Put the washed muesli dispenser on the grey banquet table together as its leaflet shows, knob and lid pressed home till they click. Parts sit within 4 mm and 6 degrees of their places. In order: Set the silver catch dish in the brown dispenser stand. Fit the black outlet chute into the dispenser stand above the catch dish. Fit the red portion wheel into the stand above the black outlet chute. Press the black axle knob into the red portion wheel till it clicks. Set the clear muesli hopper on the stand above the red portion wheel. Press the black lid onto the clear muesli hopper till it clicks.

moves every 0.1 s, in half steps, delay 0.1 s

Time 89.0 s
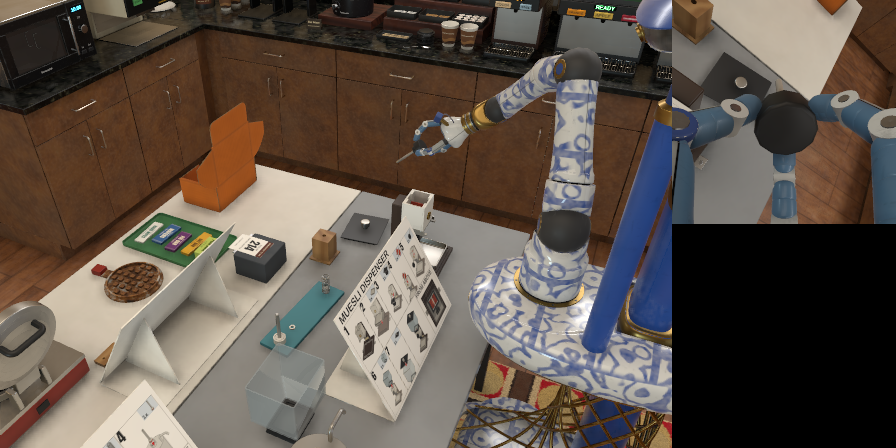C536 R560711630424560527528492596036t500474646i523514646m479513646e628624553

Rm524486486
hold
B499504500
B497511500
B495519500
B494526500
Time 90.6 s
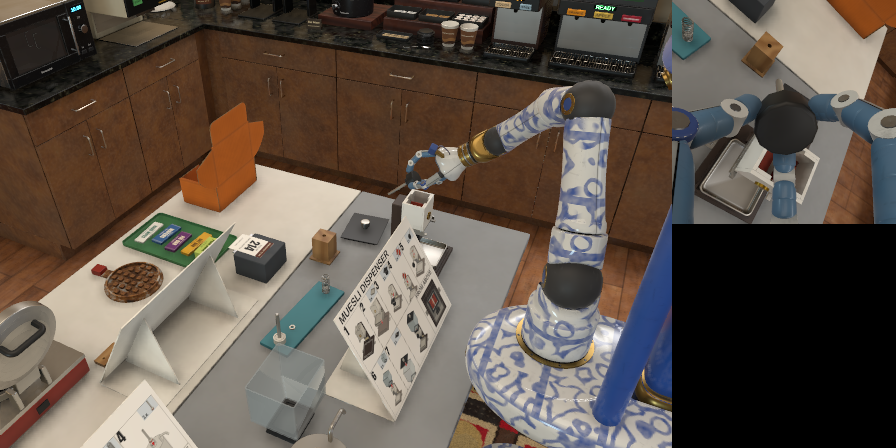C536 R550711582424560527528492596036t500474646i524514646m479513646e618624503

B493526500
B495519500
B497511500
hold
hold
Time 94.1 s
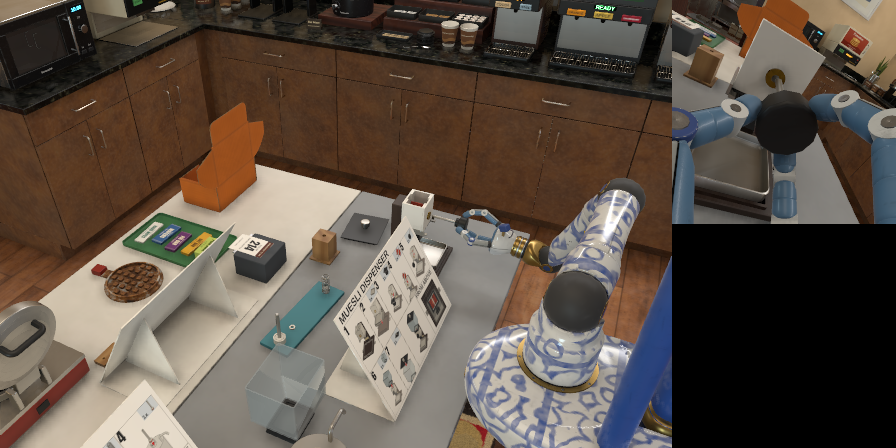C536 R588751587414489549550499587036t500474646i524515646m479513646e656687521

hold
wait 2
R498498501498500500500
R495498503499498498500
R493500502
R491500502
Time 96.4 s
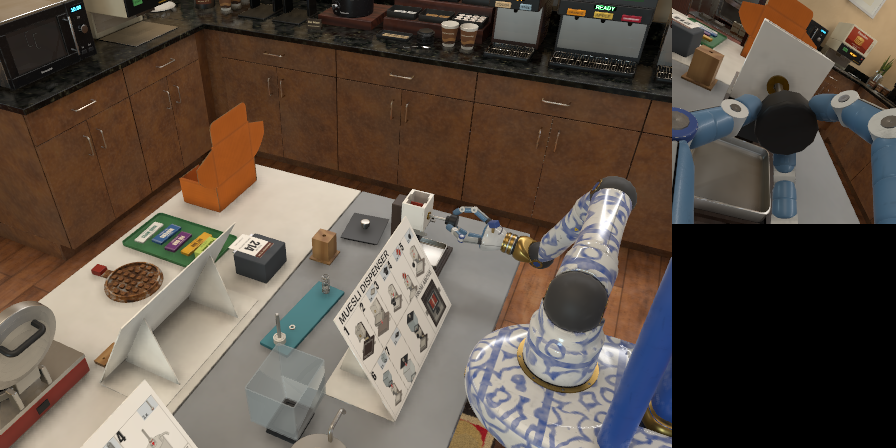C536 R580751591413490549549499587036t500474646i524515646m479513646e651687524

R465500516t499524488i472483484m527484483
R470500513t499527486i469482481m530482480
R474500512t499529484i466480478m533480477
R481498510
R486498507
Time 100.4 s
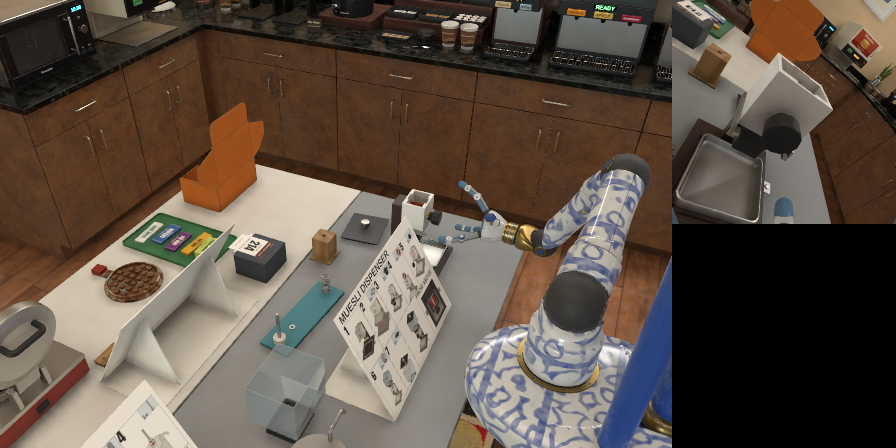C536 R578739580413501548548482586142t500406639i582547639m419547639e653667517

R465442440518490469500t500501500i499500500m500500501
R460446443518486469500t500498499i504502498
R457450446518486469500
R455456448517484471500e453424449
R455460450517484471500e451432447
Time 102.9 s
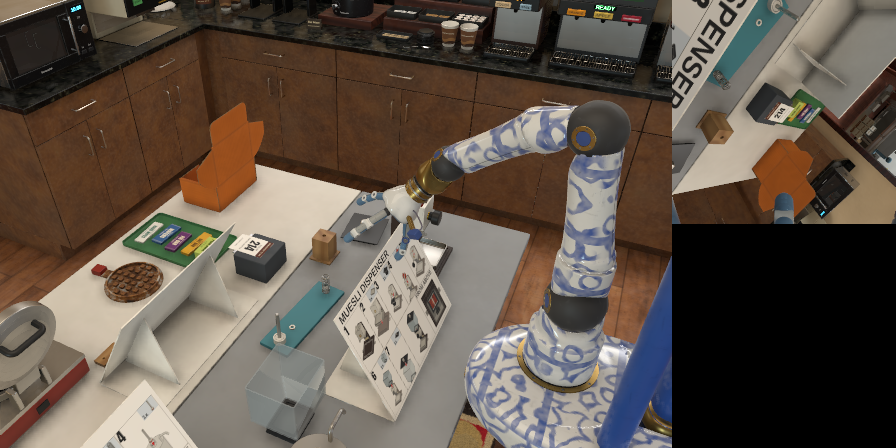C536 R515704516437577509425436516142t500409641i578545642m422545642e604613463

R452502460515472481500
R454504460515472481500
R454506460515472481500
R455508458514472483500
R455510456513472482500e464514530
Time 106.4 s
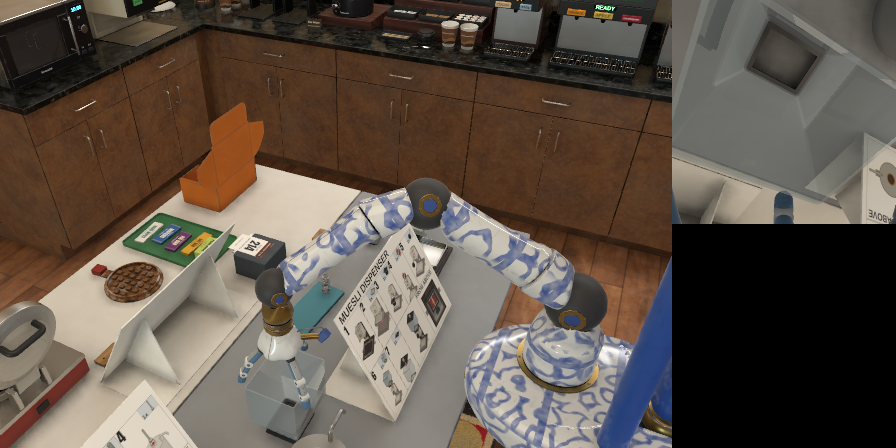C536 R468751455499600500456500410142t500411643i577545643m423544643e540656474

Rt500502501i499499501m503498502
Rt500506503i495497503m507497504
Rm507497503
Ri495497503m506497502
Rt500502501i496498502m505497501
Rt500502501i497498501m505497500
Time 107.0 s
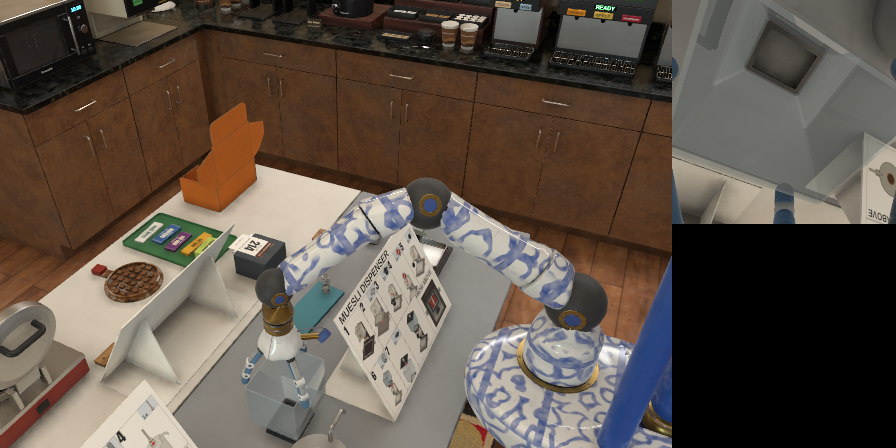C536 R468751455499600500456500410142t500416646i573542645m430541646e540656474

Rt500503501i501500500m504497500
Rt500504501m504498500
Rt500505500i502501499m504498500
Rt500505500m504498500
Rt500504500m499500500
Rt500507503i489494505m510494503
Rt500520505i471483508m528484503
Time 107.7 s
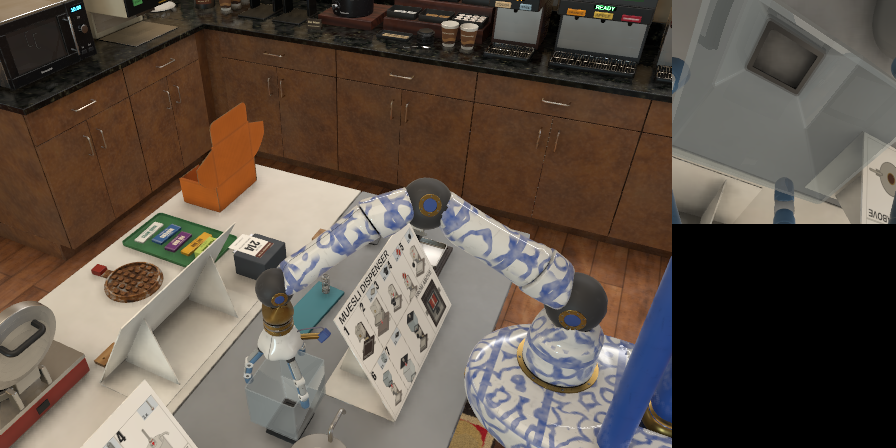C536 R468751455499600500456500410140t500423646i574542645m437537646e540656474

Rt500533504i454474506m544475498
Rt500535502i454474504m546475496
Ri456476504
hold
Ri457475504m546475496
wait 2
R500488500
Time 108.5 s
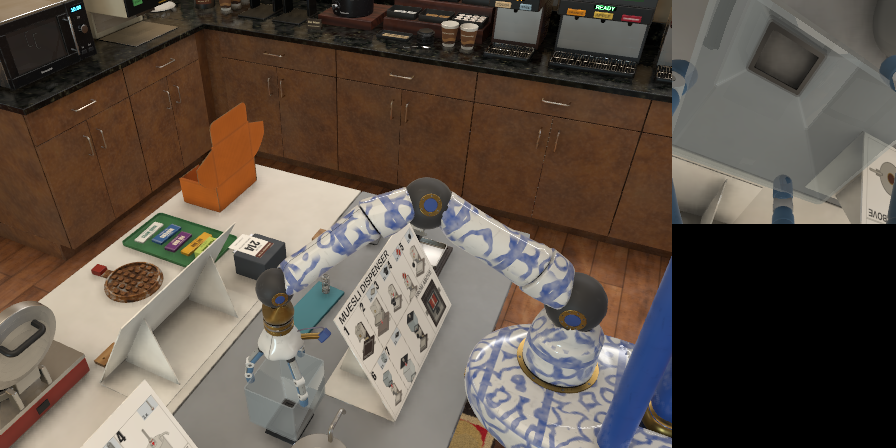C536 R468751455499600500456500410132t500427648i568539647m438534648e540656474

R500470500e507490506
R500446502500508500500e514480503
R501426504500516500500
R501412506498524501500
R502402509498532501500
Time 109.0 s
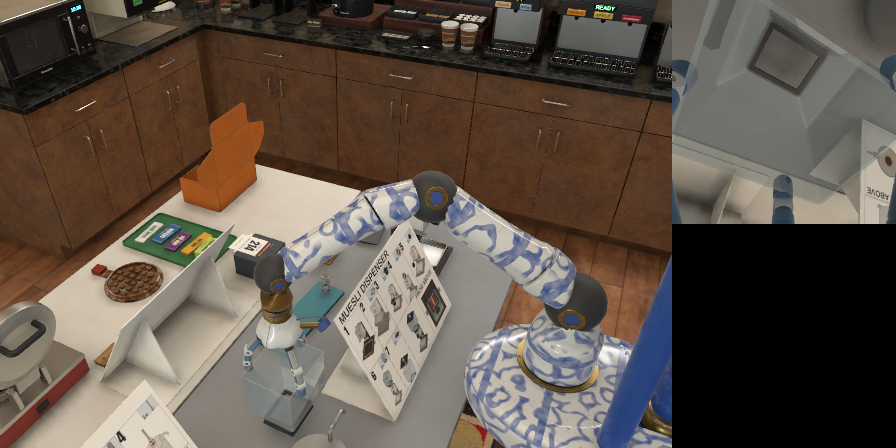C536 R468740455499600500451500413132t500427648i568539647m438534648e543651474

R503400515498536501500
R504404519498536501500
R505412524498536501500
R505416528498536501500
R507420531496536501500i457477504m547474495
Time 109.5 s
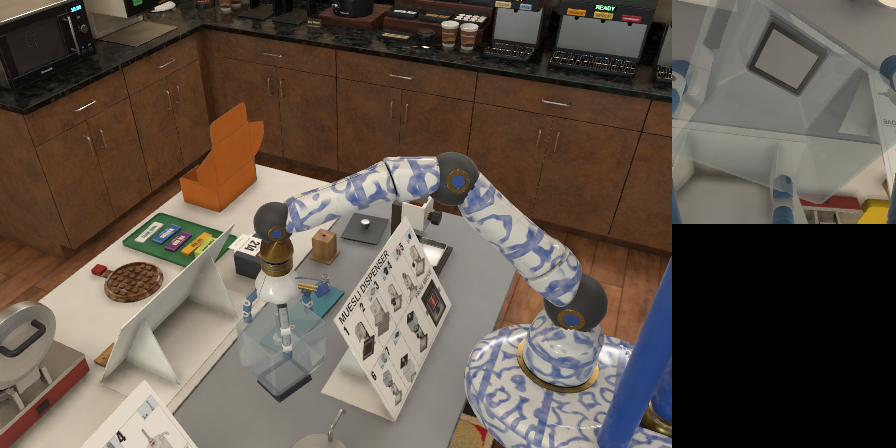C536 R469712460496600498423496437132t500427648i568539647m439534648e552639472

R510426533496536501500
R514430536498536500500
R517432539498536500500
R521434542499536498500
R528438544499536498500
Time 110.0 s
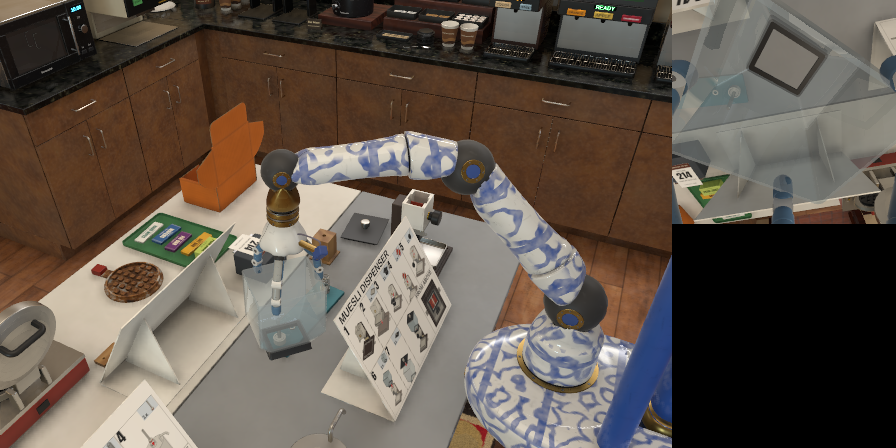C536 R472694469494600497407493464132t500427648i568539647m438534648e557635472

R537444544500536498500
R544448546501536496500
R553456546501536494500
R560464548501536494500e545472509
R573470549501536494500
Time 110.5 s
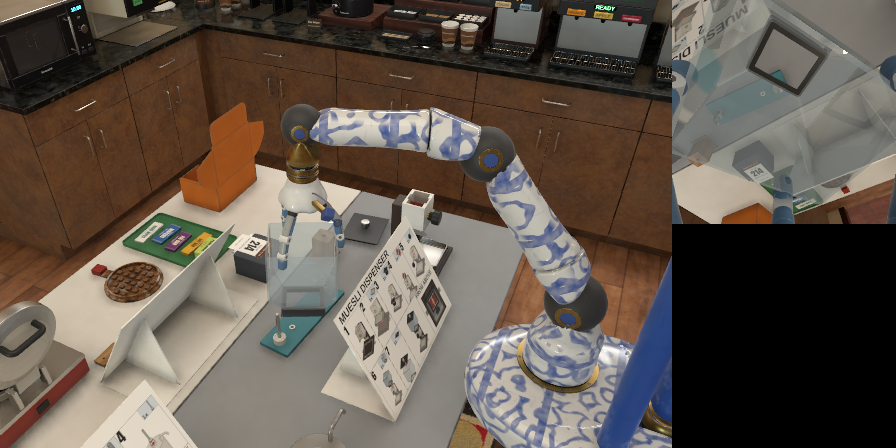C536 R483679481496600498400496499132t500427648i568539647m438534648e565629473

R580476550501536496500
R581484547501534496500
R578492542501528496500
R566498535501522496500t499532502i458477504
R552500525501516496500t499532502
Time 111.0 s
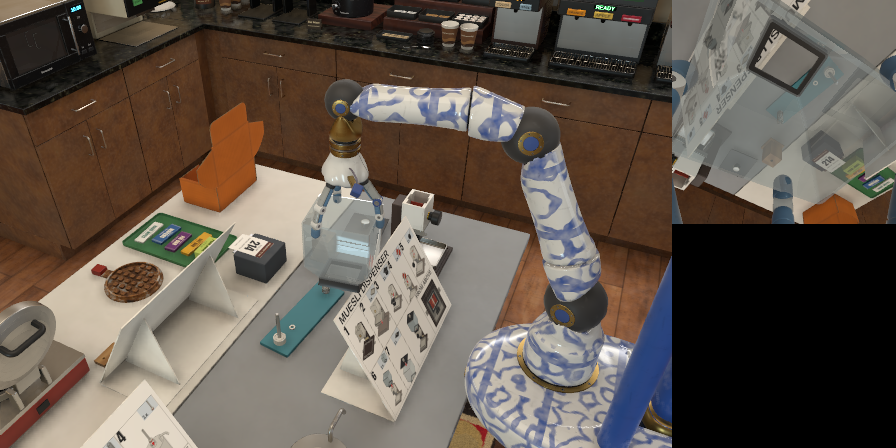C536 R505674494498600500405499532132t500427648i568539647m438534648e583619471

R531500516500508498500t499532502
Rt499532502
R502498500t499532502m548474495
Rt498532502
Rt498532502
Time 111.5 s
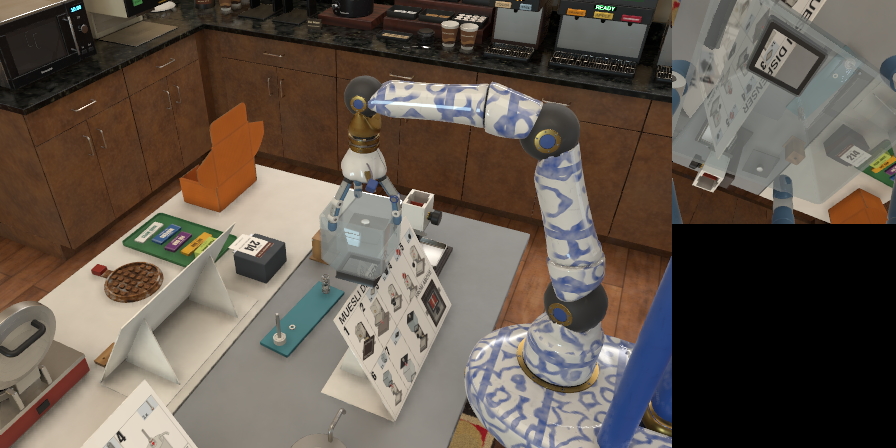C536 R512675498500600500408500539132t500427648i568539647m438534648e588617469

Rt498532502
Rt498532502i459477504
Rt498532502 B500498500
Rt498532502 B499494500
Rt498532502 B499490500
Rt498532502 B499486499
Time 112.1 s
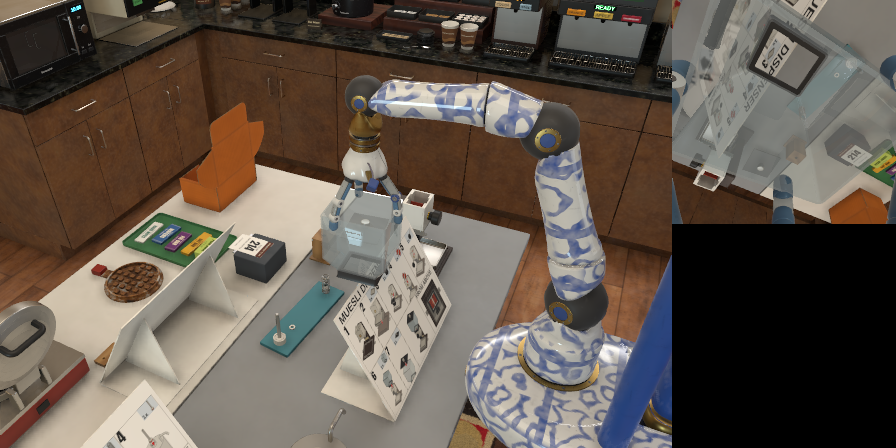C536 R513675499500600500408500539132t500427648i568539647m439534648e588617470

Rt498532502 B498482499
Rt498532502 B497479500
Rt498532502m549474495 B497476500
Rt498532502 B497472499
Rt498532502 B497468499
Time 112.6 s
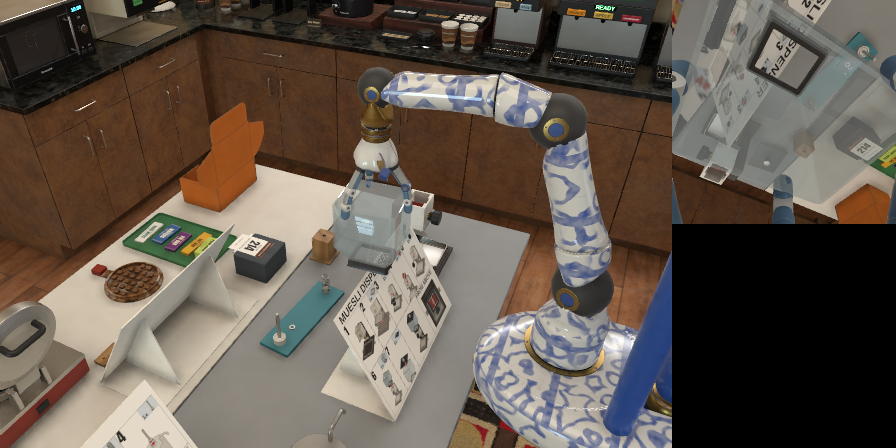C536 R519675509500600500408500539132t500427648i568539647m439534648e594617479

R501498502t498532502i459478504 B497465499
Rt498532502 B496462499
Rt498532502i460478504 B496460499
Rt498532502 B495457499
Rt498532502 B495454499
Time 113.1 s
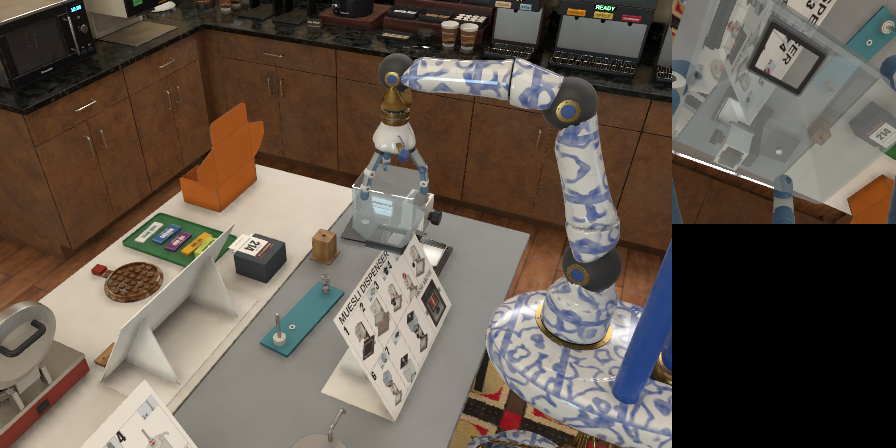C536 R530675527500600500408500539132t500427648i569539647m439535648e605617496

Rt498532502m549473494 B495452499
Rt498532502 B495451499
Rt498532502 B495449499
Rt498532502 B494447499
Rt498532502 B494445499
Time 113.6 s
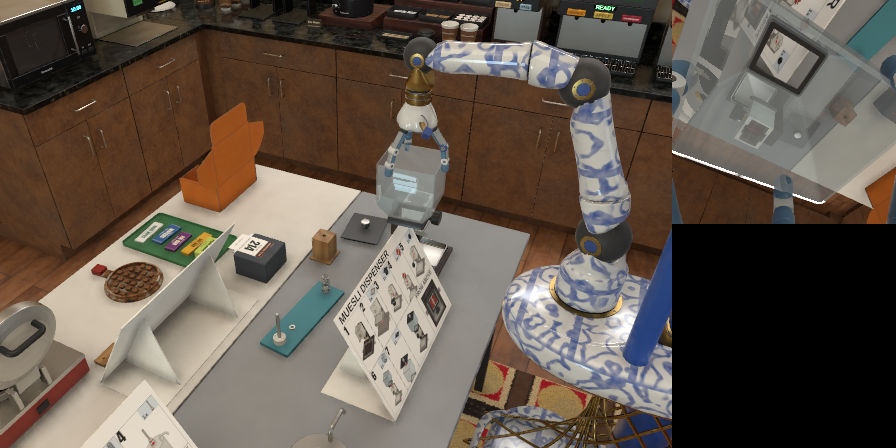C536 R547675554500600500408500540132t500427648i569539647m439535648e622617524

Rt498532502m550473494 B494444498
Rt498532502 B494444498
Rt498532502i460479505 B494443499
Rt498532502 B494443499
Rt498532502m550472494 B494443499
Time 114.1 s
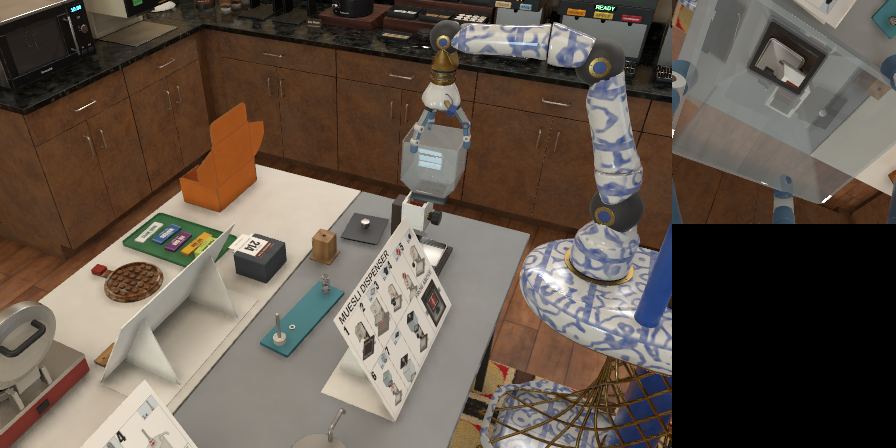C536 R565675581500600500408500540132t500427648i569539647m439535648e640617551

Rt498532502i461479505 B494443498
Rt498532502 B494443498
Rt498532502 B494444499
Rt498532502 B494446499
Rt498532502 B494447499
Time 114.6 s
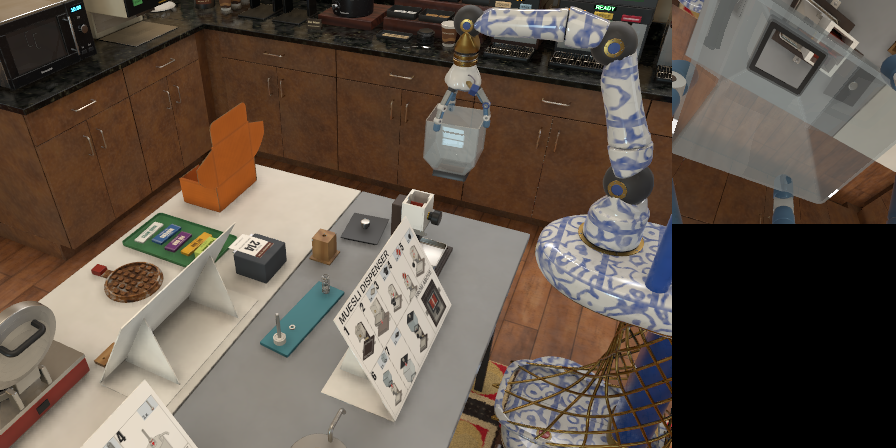C536 R580675606500600500409500540132t500427648i569539647m439535648e653617573

Rt498532502 B495448499
Rt498532502i461480505 B495450499
Rt498532502 B495452498
Rt498532502 B495454498
Rt498532502m551472493 B495456499
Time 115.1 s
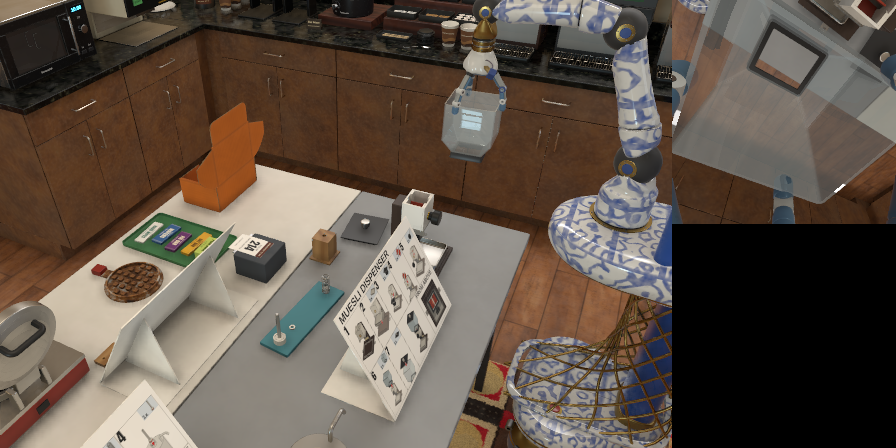C536 R596675630500600500409500541132t500427648i569539647m439535648e669617597

Rt498532502 B496459499
Rt498532502 B496462499
Rt498532502 B496465500
Rt498532502i462480505 B497468500
Rt498532502m551471493 B497471499
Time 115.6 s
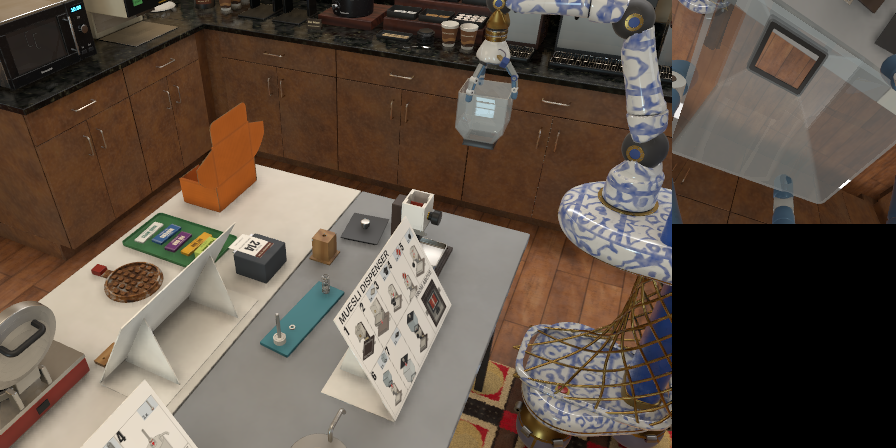C536 R608675648500600500409500541132t500427648i569539647m439535648e682617616

Rt498532502 B497474499
Rt498532502 B498478499
Rt498532502i462481505 B498482500
Rt498532502 B498486500
Rt498532502m552471493 B499489500
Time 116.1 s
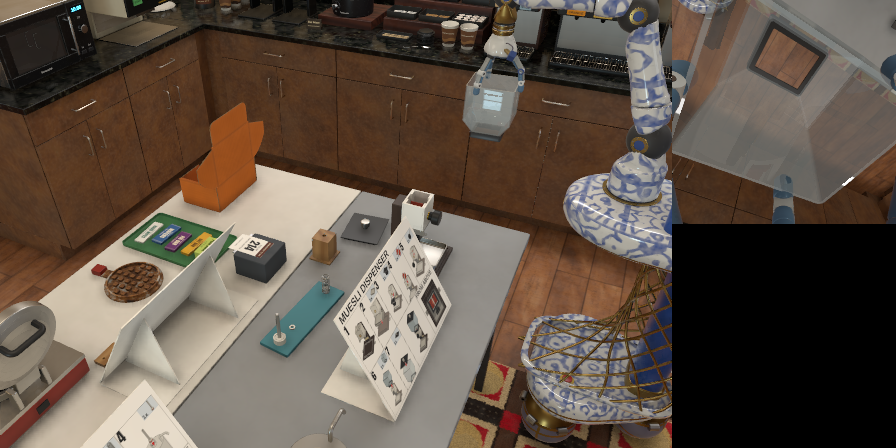C536 R615675659500600500409500541132t500428648i569539647m439534648e689617627

Rt498532502 B499493500
Rt498532502
Rt498532502 B501498502
Rt497532502 B502494508
Rt497532502 B503490515
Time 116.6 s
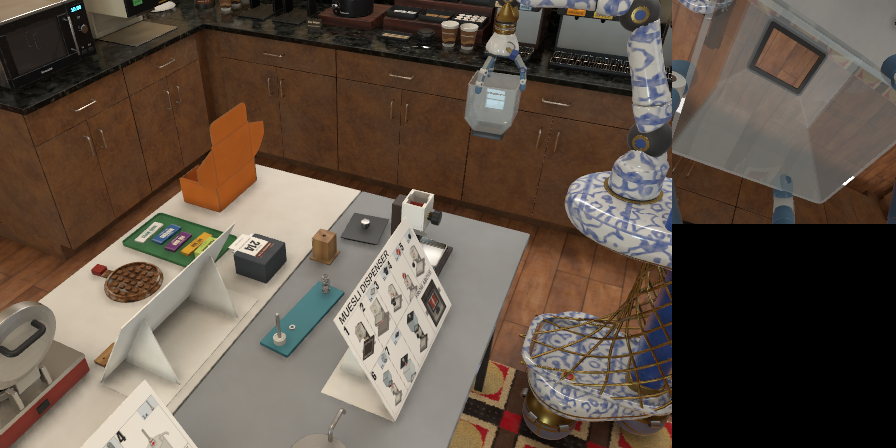C536 R616675661500600500409500541132t500428648i569539647m439534648e691617630

Rt497532502 B505486522
Rt497532502 B507482528
Rt497532502 B509478535
Rt497532502 B510473541
Rt497532502 B511469547
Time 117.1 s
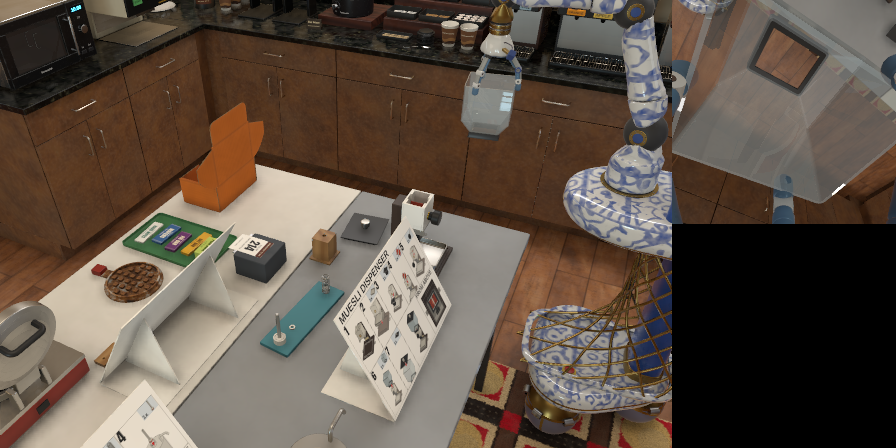C536 R611675659500600500404500529132t500428648i569539647m439534648e689617638

Rt497532502i463481505 B513466552
Rt497532502 B515463557
Rt497532502m552471492 B516460563
Rt497532502i462482505 B518457567
Rt497532502 B519454570
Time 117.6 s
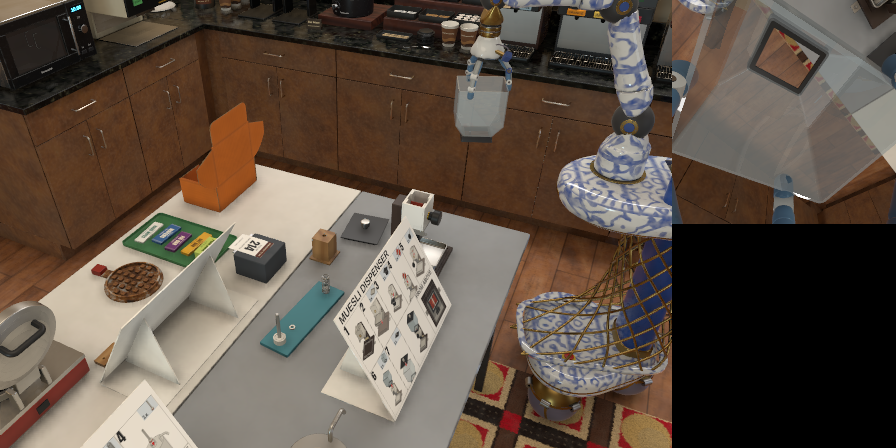C536 R604675655500600500400500509132t500428648i570539647m440534648e685617649

Rt497531502 B519452574
Rt497531502 B520450577
Rt497531502 B521449579
Rt497531502 B522448581
Rt497531502 B522447582
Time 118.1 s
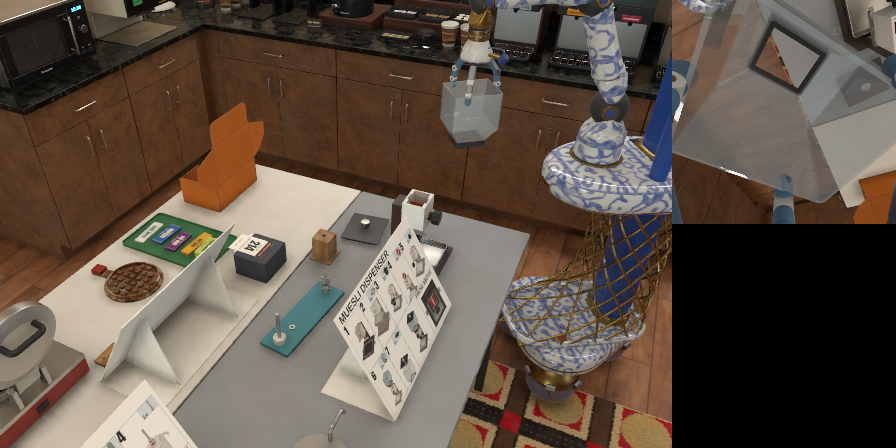C536 R594675647500600500402500480132t500428648i570539647m440534648e674617664

Rt497531502 B522447582
Rt497531502 B522447582
Rt497531502 B522448582
Rt497531502i462483505 B522448581
Rt497531502 B522449579
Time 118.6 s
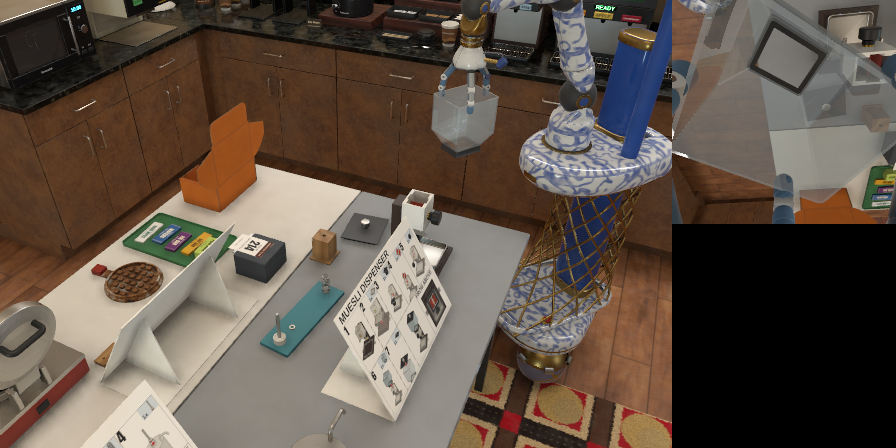C536 R587675635500600500413500450132t500428648i570539647m440534648e658617676

Rt497531502 B521451577
Rt497531502 B519453574
Rt497531502 B518454570
Rt497531502 B517457566
Rt497531502 B516460562
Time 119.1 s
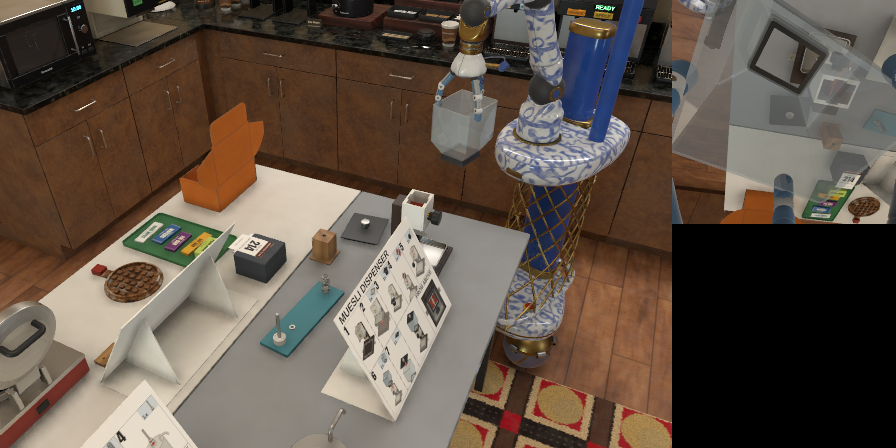C536 R585675623500600500431500428132t500428648i570539647m440534648e640617683

Rt497531502 B515462558
Rt497531502 B513466553
Rt497531502 B512470547
Rt497531502 B510473541
Rt497531502 B508477534
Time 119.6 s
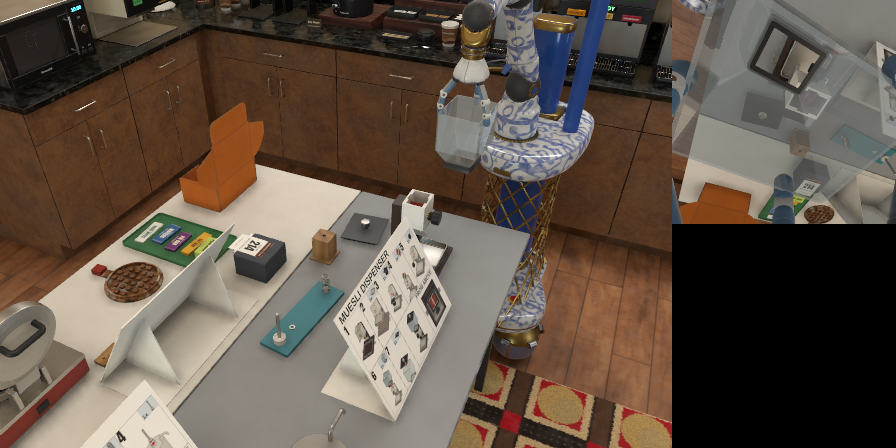C536 R585675614500600500447500415132t500428648i570539647m440534648e626617684

Rt497531502 B507481528
Rt497531502 B505486522
Rt497531502 B503490515
Rt497531502i462483505 B502494508
Rt497531502m552470492
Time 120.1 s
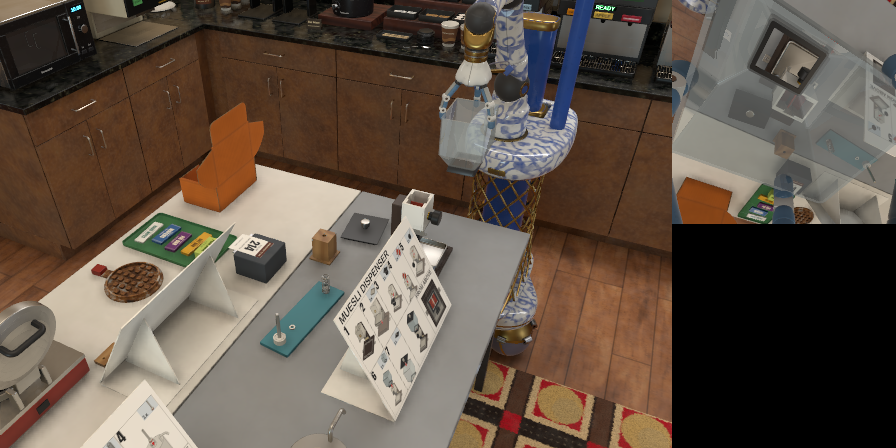C536 R586675610500600500455500411132t500428648i570539647m440534648e620617683

Rt497531502
Rt497531502
Rt497531502
Rt497531502m552471492
Rt497531502
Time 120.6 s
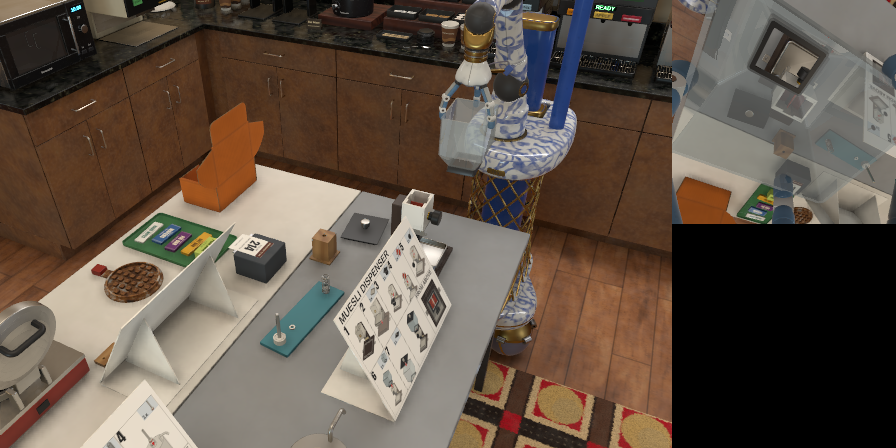C536 R585675610500600500455500411132t500428648i569539647m440534648e619617683

Rt497531502
Rt497531502
Rt497531502
Rt497531502i462484505
R492500498t497531502
R477508494t497531502
R461516492t497530502
R445522489t497530502
R432524485t497530502
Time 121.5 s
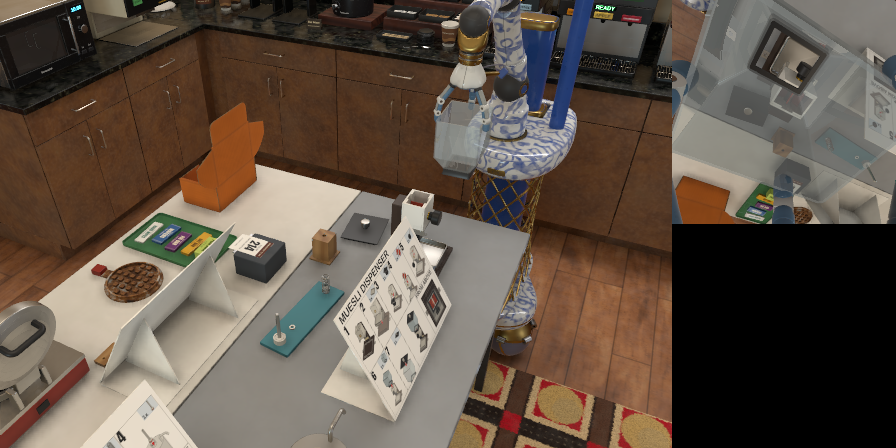C536 R581677609500600500455500411132t500428648i569540647m439534648e616619681

R422530483t497530502
R420532483500500502500t497530502
R426530484501500502500t497530502
R440532485t497530502m552472493
R455538489t497530502i463483505
